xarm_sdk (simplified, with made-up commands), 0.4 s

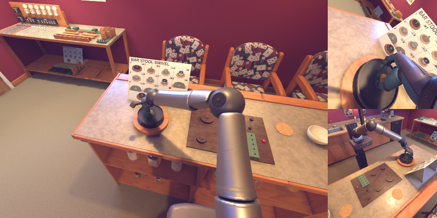R 606 409 86, 0 0 -100, 81 58 0, 43, tips 14 16 125, 24 74 125, 6 75 126, -10 41 65, -21 39 60. Base. Camera 21 172 773, 67 15 -73, 22 -98 0
arm.set_servo_cartesian([606.3, 409.5, 85.8, -180.0, 0.0, 125.7])
arm.set_gripper_position(380)
arm.move_thumb(14.0, 16.5, 124.5)
arm.move_index(23.6, 74.2, 125.2)
arm.move_middle(6.0, 74.6, 125.6)
arm.move_ring(-9.9, 40.7, 65.5)
arm.move_little(-21.4, 38.7, 59.7)
base.move(0.0, 0.0, 0.0)

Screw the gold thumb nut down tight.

arm.set_servo_cartesian([605.4, 388.5, 85.5, -180.0, 0.1, 125.6])
arm.set_gripper_position(345)
arm.move_thumb(14.8, 19.5, 124.4)
arm.move_index(23.6, 74.2, 125.1)
arm.move_middle(6.0, 74.5, 125.7)
arm.move_ring(-9.9, 40.7, 64.7)
arm.move_little(-21.2, 38.6, 59.7)
base.move(0.0, 0.2, 0.0)
